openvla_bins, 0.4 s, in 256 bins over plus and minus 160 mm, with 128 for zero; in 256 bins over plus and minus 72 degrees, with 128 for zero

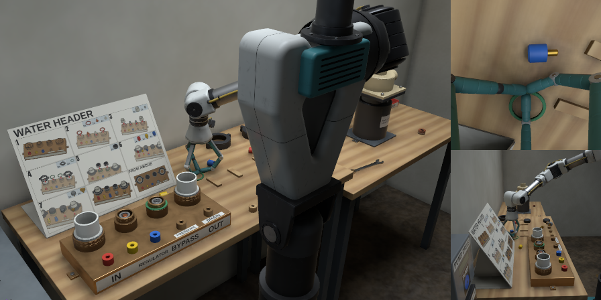R -88 94 1549, -2 88 47, 52 41 -75, 3, tips 0 -5 166, 7 3 167, -8 5 167. Base. Camera 787, 1 -88 -47

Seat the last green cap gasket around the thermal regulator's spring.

128 124 125 128 128 128 0 128 128 128 128 128 128 128 128 128 128 128 128
